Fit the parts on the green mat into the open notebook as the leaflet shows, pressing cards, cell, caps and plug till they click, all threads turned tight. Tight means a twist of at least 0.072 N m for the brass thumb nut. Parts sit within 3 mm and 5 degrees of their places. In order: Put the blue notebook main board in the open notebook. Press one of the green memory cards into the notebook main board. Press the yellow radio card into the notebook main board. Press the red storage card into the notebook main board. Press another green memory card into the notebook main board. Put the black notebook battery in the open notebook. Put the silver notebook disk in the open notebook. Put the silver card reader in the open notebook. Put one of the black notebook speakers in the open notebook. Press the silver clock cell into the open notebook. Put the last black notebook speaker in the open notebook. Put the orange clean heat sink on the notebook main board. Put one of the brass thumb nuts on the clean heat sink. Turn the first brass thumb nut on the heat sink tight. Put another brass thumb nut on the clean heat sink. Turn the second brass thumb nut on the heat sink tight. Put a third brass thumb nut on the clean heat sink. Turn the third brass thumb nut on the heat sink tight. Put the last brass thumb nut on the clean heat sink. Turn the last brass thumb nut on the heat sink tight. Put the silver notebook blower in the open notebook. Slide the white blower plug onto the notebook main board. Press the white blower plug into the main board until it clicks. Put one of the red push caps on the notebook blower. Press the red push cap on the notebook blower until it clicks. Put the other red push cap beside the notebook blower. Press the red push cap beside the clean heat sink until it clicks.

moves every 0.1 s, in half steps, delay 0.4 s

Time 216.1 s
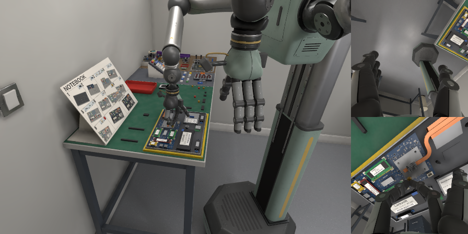C532 R498642472500600500544500590000t500492645i523593637m500506647r477591638e505523530 L538566368500600501483499598126t500576645i523426647m500426647r477426647e600484333

R500500502500398500500
R502512502500436500500t500502498e501512494
R502520502498484500500e503532506
R504520504500544500500e505544514
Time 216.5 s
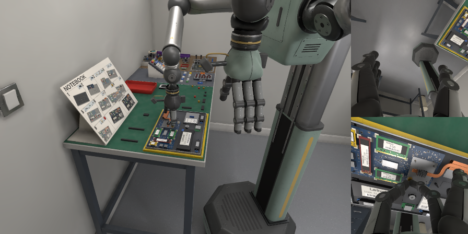C532 R498641472501600500464500593000t500492645i523593637m500506647r477591638e505522530 L538566368500600501483499598126t500576645i523426647m500426647r477426647e600484333

R506516503500588498500e506546516
R506516503500608498500e505542514
R506516501500612498500
R506516501500612500500
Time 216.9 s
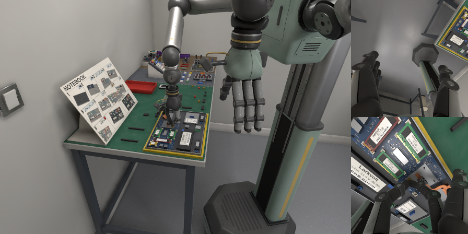C532 R498643472500600500436500577000t500491644i523593637m500505644r477591638e505526531 L538566368500600501483499598126t500576645i523426647m500426647r477426647e600484333

R506516501498612500500t500503500
R506516499498614500500t500504500m500496501
R504516500500614498500e509532505
R504516500500612498500e506524499
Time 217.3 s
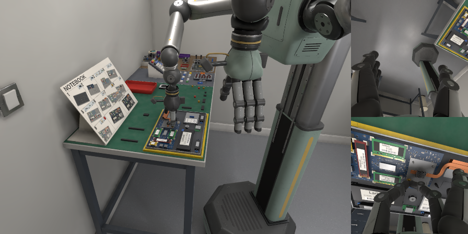C532 R498643473500600500509500600000t500491644i523593637m500505644r477591638e506532535 L538566368500600501483499598126t500576645i523426647m500426647r477426647e600484333

R504516500500614500500
R504516500500612500500
R502518502498610500500
R502518502498612500500e511530505
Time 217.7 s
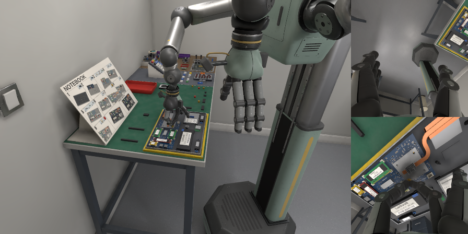C532 R498643473500600500580500559000t500492645i523593637m500506645r477591638e507538537 L538565368500600501483499598126t500576645i523426647m500426647r477426647e600484333

R500518502500614500500e506516499
R500518502500614500500m500496500e504512496
R500518502500612500500e502508496
R500518504500614500500e501508494
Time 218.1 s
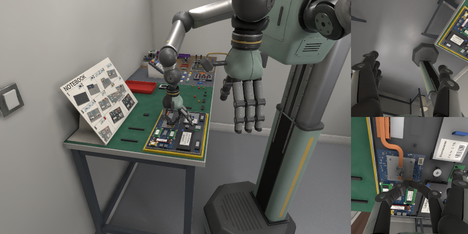C532 R498643472500600499598500481000t500492645i523593637m500505645r477591638e509543539 L538566368500600501483499598126t500576645i523426647m500426647r477426647e600484333

R500516504500612500500e502508496
R501516506500612500500e504512498
R501516506500614498500e502506498
R501518506500614498500e504512498
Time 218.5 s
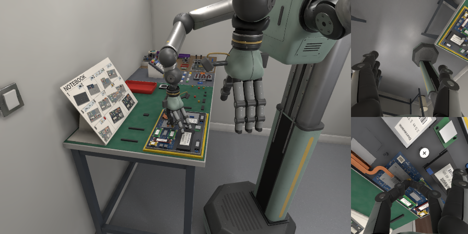C532 R499643472500600500551500414000t500492645i523593637m500505645r477591638e509543539 L538566368500600501483499598126t500576645i523426647m500426647r477426647e600484333

R501516506502606500500e502508496
R503516508502568500500e502504496
Re502504498
hold
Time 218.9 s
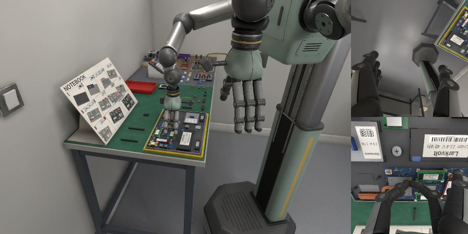C532 R498643472500600499470500405000t500492645i523593637m500505645r477591638e509544539 L538566368500600501483499598126t500576645i523426647m500426647r477426647e600484333

R503516508500502500500
hold
R503504508t500502499i500502498m500499501r500503498
R503494508502494500500t500499499i500506495m500503501r500508494e494480497
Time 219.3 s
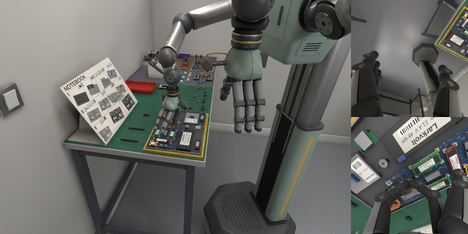C532 R498643471500600500436500423000t500491645i523593637m500505645r477591638e509543539 L538566368500600501483499598126t500576645i523426647m500426647r477426647e600484333

R503492506500456500500t500497500i500509493m500505501r500510492e487460487
R502494502500414500500t500497500r500509493
R502496502500394500500i500505496
R502498502500392500500t500502500m500499500
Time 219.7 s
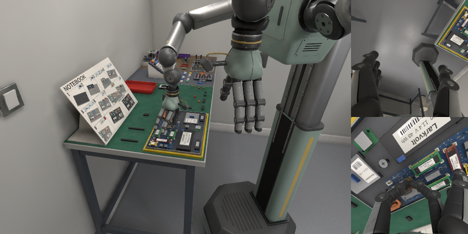C532 R498642472500600500436500423000t500491645i523594636m500506646r477592637e509541539 L538566368500600501483499598126t500576645i523426647m500426647r477426647e600484333

R502498502500390500500t500505500m500495500r500501499
R502500502500390500500
R500500502498388500500t500504500m500495500
R502500502498392500500t500504499i500499501m500495498r500499501
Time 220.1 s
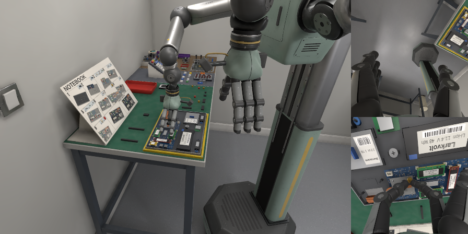C532 R498642472500600500495500400004t500489645i523602629m500510646r477602630e507534537 L538566368500600501483499598126t500576645i523426647m500426647r477426647e600484333

R500498502500390500500t500505498i500496503m500494497r500496503
R502498502500388500500i500495504m500494497r500495504e496470478
R502498502500390500500i500496504r500495504
R502498502500390500500i500494505r500496503
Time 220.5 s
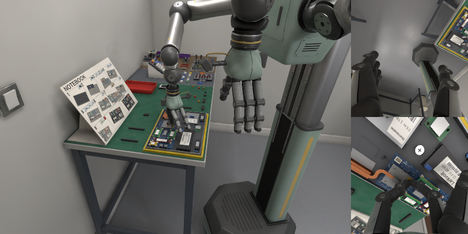C532 R498642472500600499571499429000t500492646i523603629m500507647r477602629e505529535 L538566368500600501483499598126t500576645i523426647m500426647r477426647e600484333

R502500502500392500500i500494505r500496503e499488492
R500498502498392500500i500496503r500496503e500502502
R500498504498390500500t500504498i500499500e500500502
R500498504500390502500i500501499r500497502e500500496
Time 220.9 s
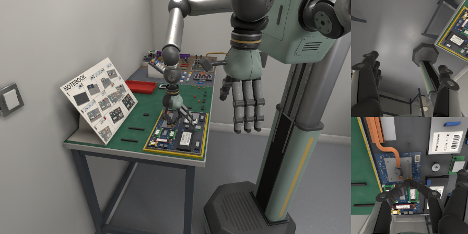C532 R498642472501600500600499506000t500493645i523598633m500506647r477597633e505523530 L538566368500600501483499598126t500576645i523426647m500426647r477426647e600484333

R502500502500392502500i500499500m500495498r500497502e499506494
R502498500500392500500t500503498i500497502e499502492
R502498502500392500500i500497502e500504496
R502500502500388500500r500499501e500502496
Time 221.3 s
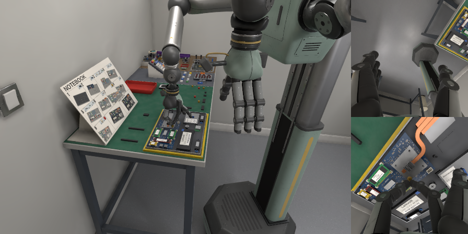C532 R498642473501600500562500578000t500493645i523593637m500507647r477593636e505522530 L538566368500600501483499598126t500576645i523426647m500426647r477426647e600484333

R502500504500388500500e500502496
R502500502498398500500m500496498
R502510502498436500500t500503499e502506496
R502522502500484500500e502534500
